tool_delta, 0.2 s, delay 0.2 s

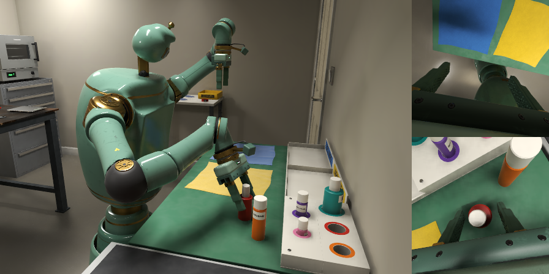R 113 401 751, 40 88 -26, -52 -1 -86, 62. L 69 141 1253, 0 100 0, -27 0 -96, 110. Base. Camera 1316, 0 28 96, 100 -1 0

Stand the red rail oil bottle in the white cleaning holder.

R500500500500500500465 L500500500
